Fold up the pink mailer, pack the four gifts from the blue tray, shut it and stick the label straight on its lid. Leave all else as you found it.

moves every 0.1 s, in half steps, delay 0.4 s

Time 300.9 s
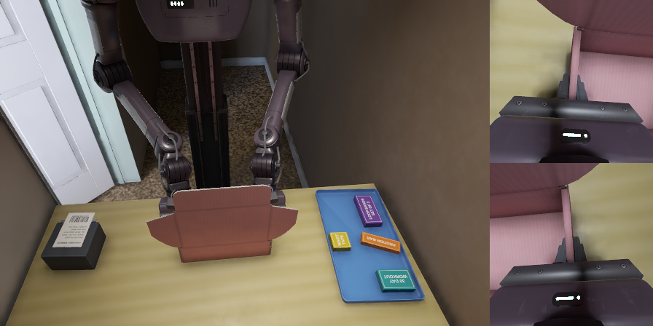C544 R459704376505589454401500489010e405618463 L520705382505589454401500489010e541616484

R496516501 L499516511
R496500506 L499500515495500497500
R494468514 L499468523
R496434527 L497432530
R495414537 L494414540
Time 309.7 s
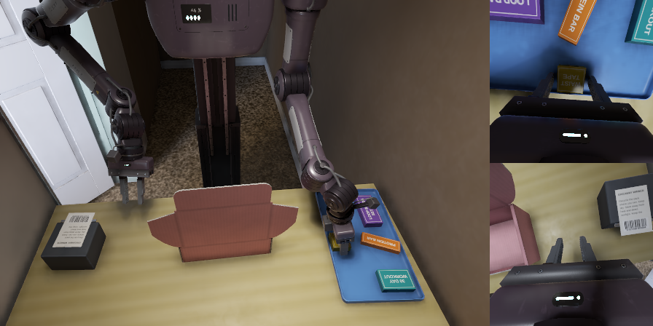C544 R425678389498587451400500504033e369583466 L574704376521598501504500400068e537619453

L501500502500500500497
hold
L501500502498500501497
hold
L501498502500500500497
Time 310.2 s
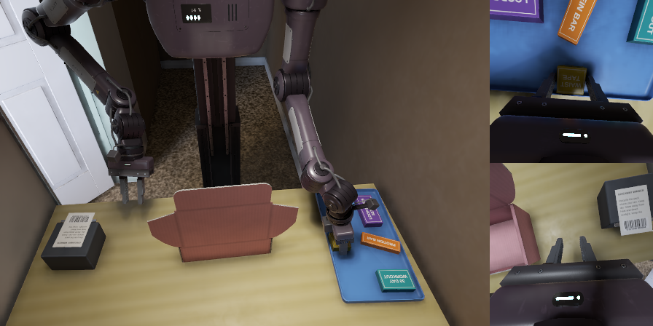C544 R425678390498587451400500504033e369583466 L574706376521598501504500400061e537619453

hold
hold
hold
L501480502
L501456502
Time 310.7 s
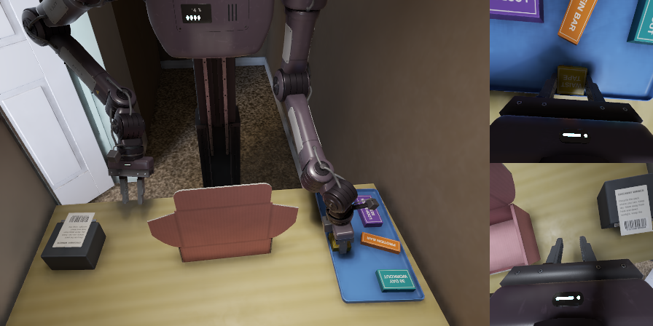C544 R425678390498587451400500504033e369583466 L574706377521598501504500400052e537619453

L501428504e532498528
L497408505500502500500
L479408519500512500500
L458420534501522502500
L440450549501530502500
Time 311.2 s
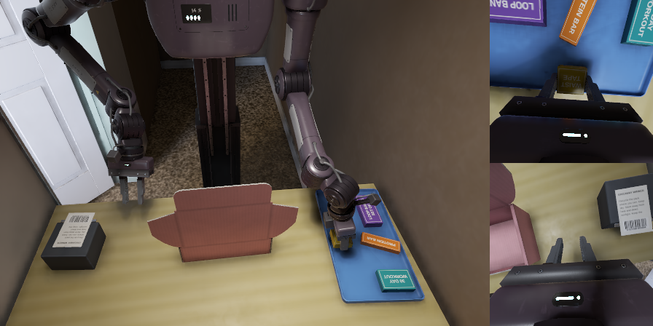C544 R425678389498587451400500504033e369583466 L574699377521598501504500400052e538619455

L429478554502536499500
L425492549502538499500
L424498537500538500500
L419502524500538500500
L418502514500538500500
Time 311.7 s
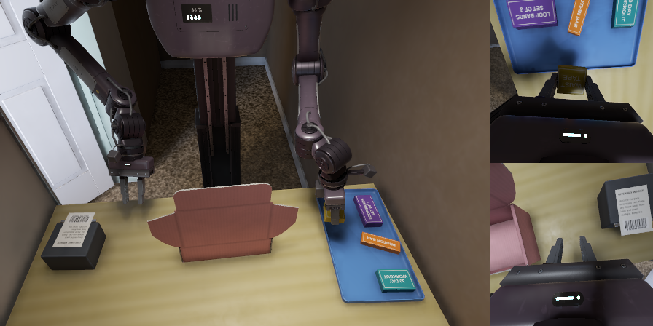C544 R425678390498587451400500504033e369583466 L566680383521598497489500401052e550616470

L416502502501538502500
L411502491501538502500
L409500485501538502500
L409500485500538500500
L408502483500538500500
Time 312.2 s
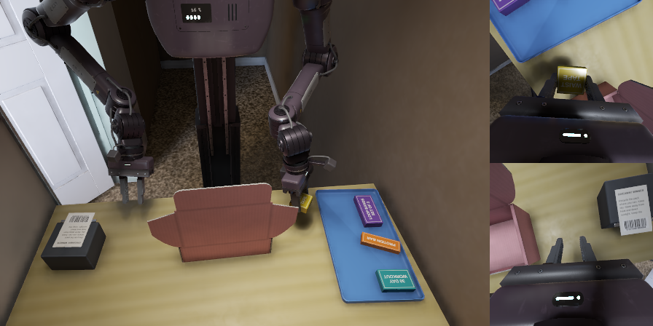C544 R425678390498587451400500504033e369583466 L544679392520598490454500411052e560611478

L408502483501538502500
L407500486501538502500
L409500485499538503500
L409500485499536503500
L408500488500536500500
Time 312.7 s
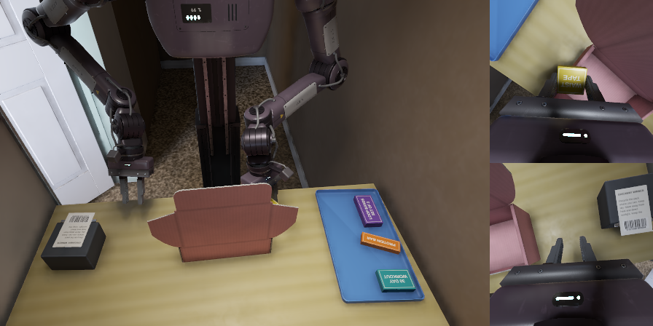C544 R425678389498587451400500504033e369583466 L517680388514598484422501437052e565613463

L409500485500538500500
L415500485501536502500
R503498501 L434500490501528502500
L458500494500518500500
L480498498498510501500
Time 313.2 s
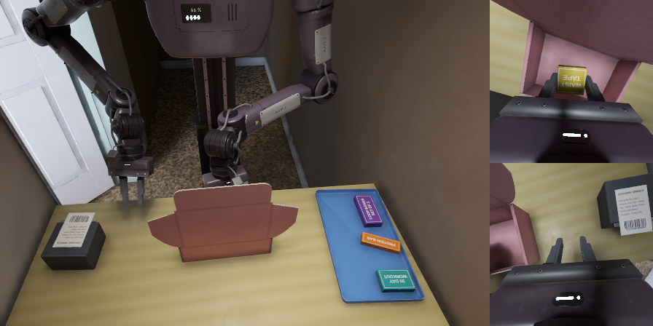C544 R425678390498587451400500504033e369583466 L491681384508598480405501469052e556617451

hold
hold
hold
L501518504
L501540502
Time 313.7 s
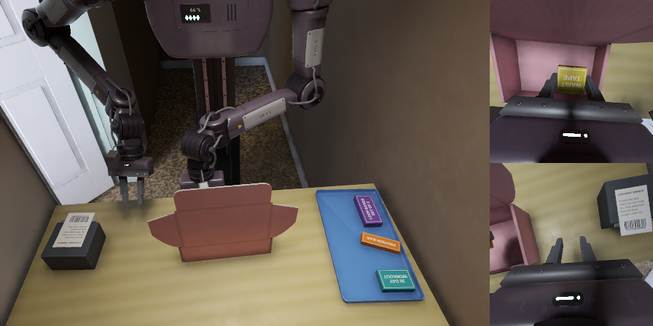C544 R425678389498587451400500504033e369583466 L477681382503598479401501488052e546618445

L501568502
L503586501
L503584503
L501568504
L501542504
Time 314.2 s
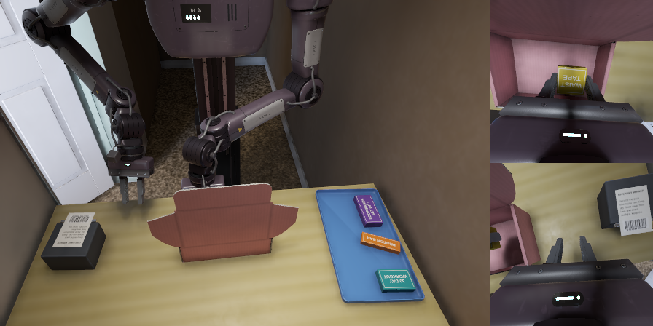C544 R425678389498587451400500504033e369583466 L477687382503598479401500488052e545618447

L503518501501498502509
L501506502
L501500502500500500500
hold
hold
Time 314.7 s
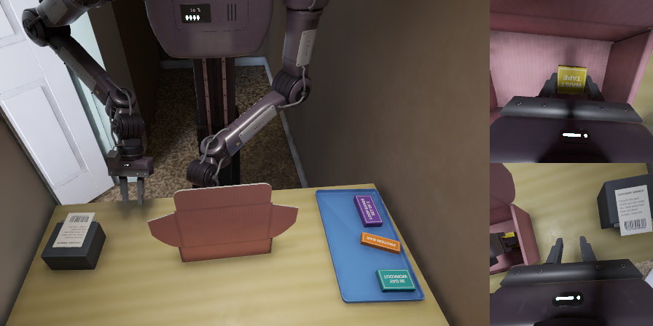C544 R425678389498587451400500504033e369583466 L477705382503598479401500488052e537619450

hold
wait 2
L503480501
L503458501
L501432502
L505410503500500500510
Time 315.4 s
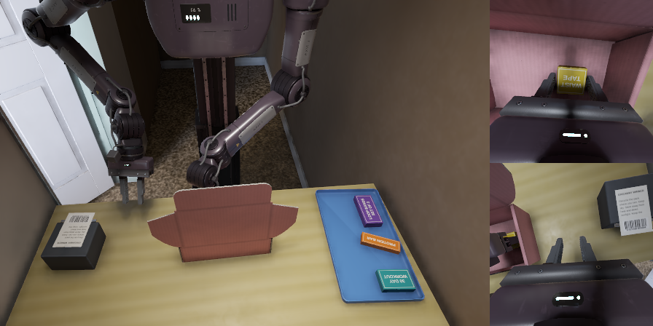C544 R425678389498587451400500504033e369583466 L477706382503598480401500487061e536619450

L527408506
L550424513
L577458517500502500500
L597490521
L604504523
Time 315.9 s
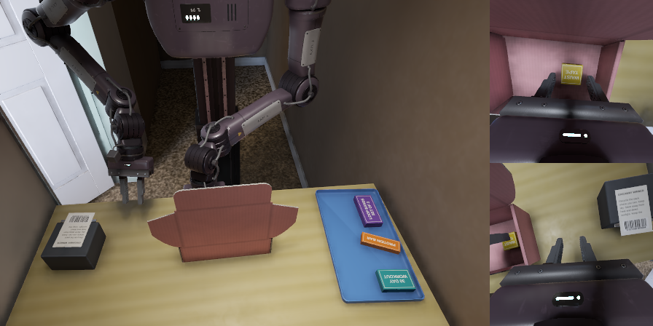C544 R425678389498587451400500504033e369583466 L478689382503598479401500487061e542619449

L605506525500502500500
L604506523
L603506521e507474582
L603506520499502498500
L603506520
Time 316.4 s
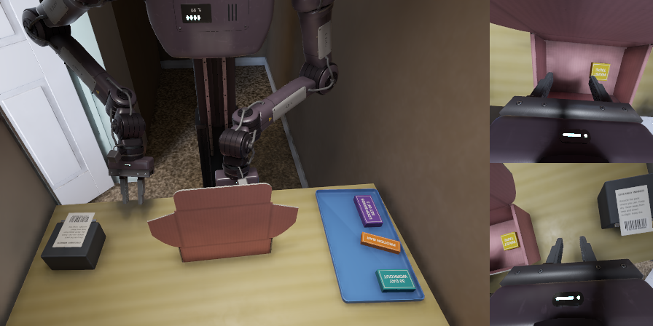C544 R425678389498587451400500504033e369583466 L499682386502598479401500488071e558616461

L603506521
L606506523500500500500
L605506521
L605506521499502498500
L606508523
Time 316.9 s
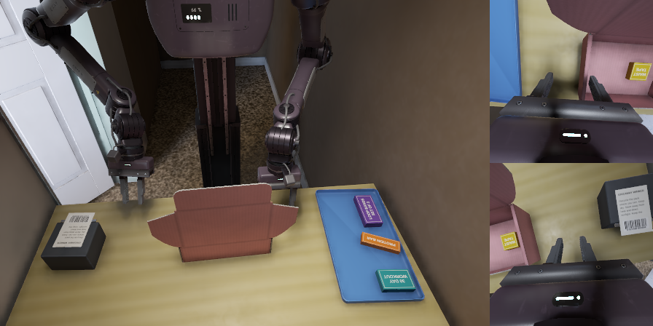C544 R425678389498587451400500504033e369583466 L527683391502598479400500490071e557609485

L606508523
L603506521500500500500
L603504521500502500500
L604506523
L603506521
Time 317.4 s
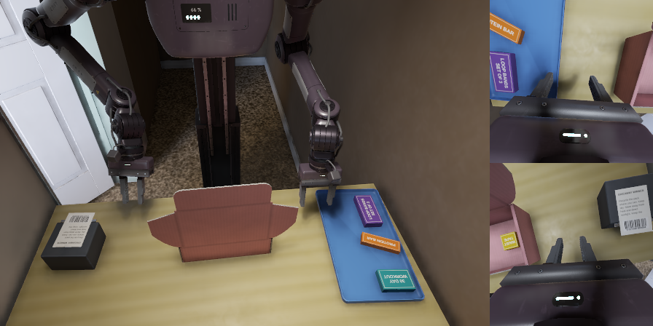C544 R425678390498587451400500504033e369583466 L556685396502598479400500492071e540607492

L603506521500502500500
L597504521
L574502516
L550502511
L525500507
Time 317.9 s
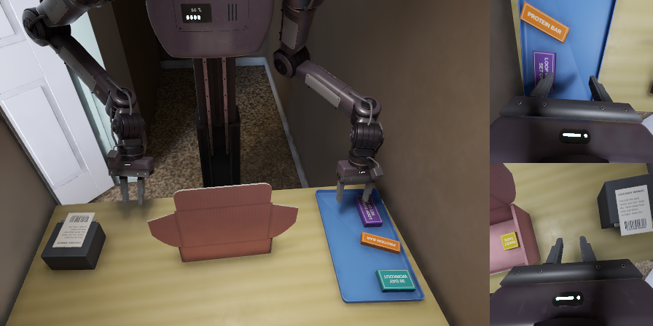C544 R425678389498587451400500504033e369583466 L588687402501598479400500493071e539613482

hold
hold
hold
hold
hold
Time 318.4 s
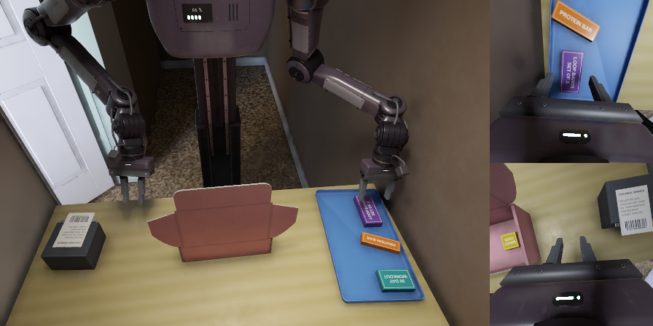C544 R425678389498587451400500504033e369583466 L603688405501598479400500494071e549614476

hold
L498500501
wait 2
L499498503
hold
L499506503
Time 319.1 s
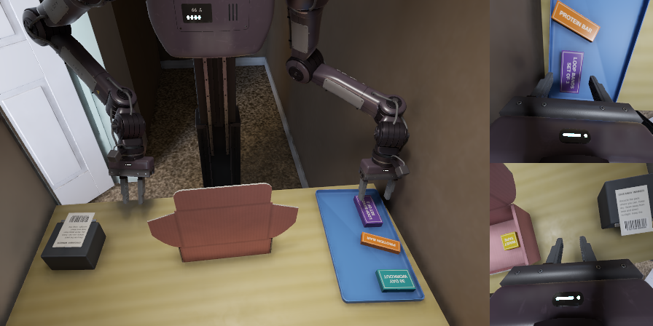C544 R425678389498587451400500504033e369583466 L603688405501598479400500493071e549614476

L499520503
L500540500
L499560503
L499562503
L501548502
L501530502499500498497
L499518503499500498496
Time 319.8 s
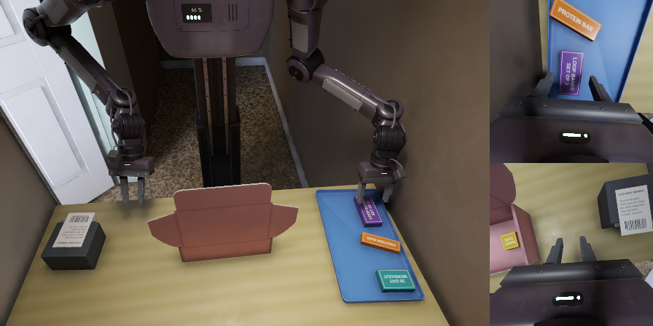C544 R425678389498587451400500504033e369583466 L602693405501598479400500493071e550614477

L498510501
hold
L501500502500500500497
hold
L500498500500500500497
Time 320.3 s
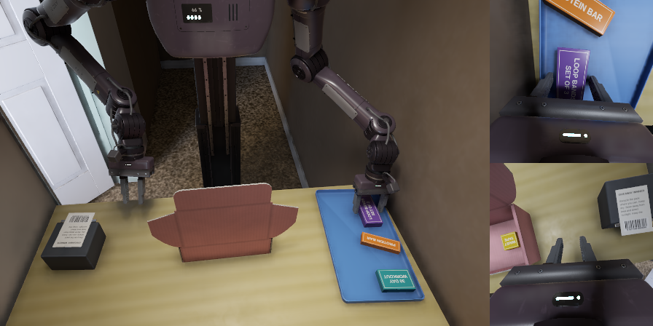C544 R425678389498587451400500504033e369583466 L602705405502598479400500494071e552613476

hold
L498498501500500500497
hold
L499500503500500500497
hold
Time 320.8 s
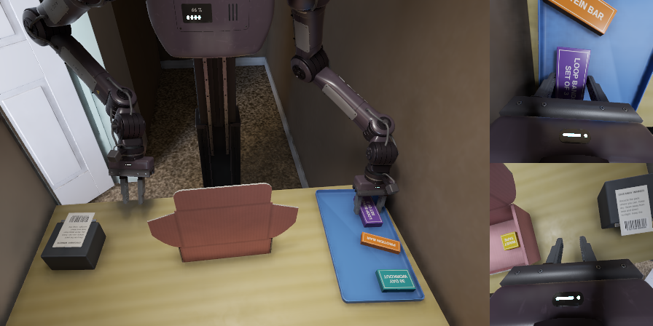C544 R425678389498587451400500504033e369583466 L602706405502598479400500493061e552613476

L501500502500500500497
hold
hold
L501500502500500500496
L501500502500500500509
hold
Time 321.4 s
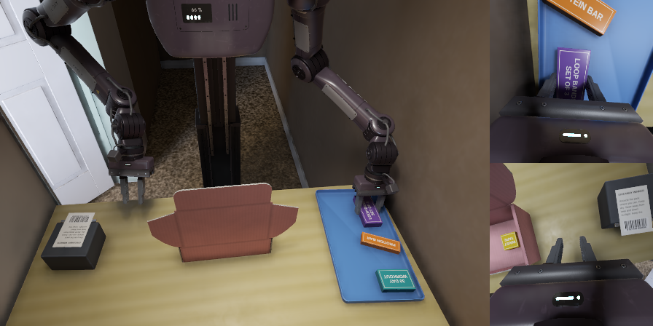C544 R425678389498587451400500504033e369583466 L602706405502598479400500494055e552613476

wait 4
L498482501500500500509
L498458501
L498428501
L491408499
L471408495
L446420490
L424448485
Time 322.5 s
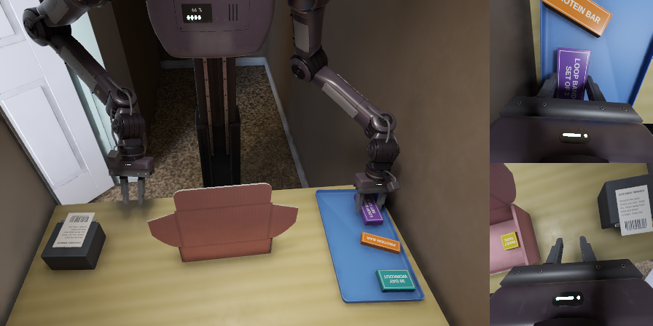C544 R425678389498587451400500504033e369583466 L602703405502598479400501494055e551613477

L405476480501498502500
L397492479
L397498479498498501500
L397502479
L398502478
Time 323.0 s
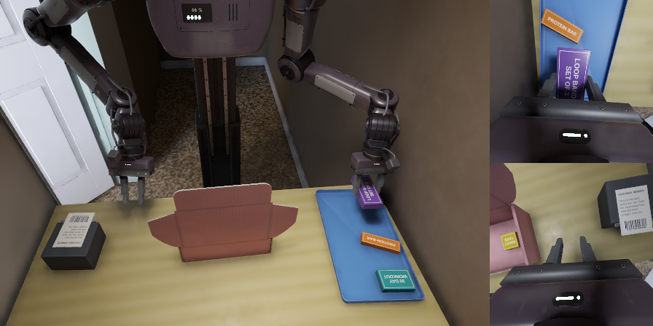C544 R425678389498587451400500504033e369583466 L592680403502598479400501493055e541614478

L398500478498498501500
L398500478
L397502479
L397502479501498502500
L397502479
